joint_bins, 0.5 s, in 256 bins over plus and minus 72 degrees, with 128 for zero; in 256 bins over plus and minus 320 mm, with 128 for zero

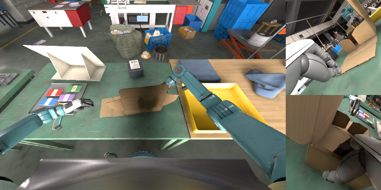R joints 51 17 -41 63 77 -90 -64, 473 -108 841, -24 -1 -97, -7 100 0, 24, tips 15 27 124, 21 66 125, 4 67 125. L joints 10 59 -30 75 159 -53 -117, 433 331 835, 36 -54 -77, -43 64 -64, 0, tips 13 -50 121, 21 -46 124, 4 -49 125. Torso joints 332. Base. Head 0 54. Camera 132 0 1378, 58 0 -81, 0 -100 0

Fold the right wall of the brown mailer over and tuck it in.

128 128 128 128 128 128 128 36 128 130 128 128 126 128 128 126 128 128 128 128 128 128 128 128 0 128 127 128 128 129 128 128 129 128 128 128 128 128 128 128
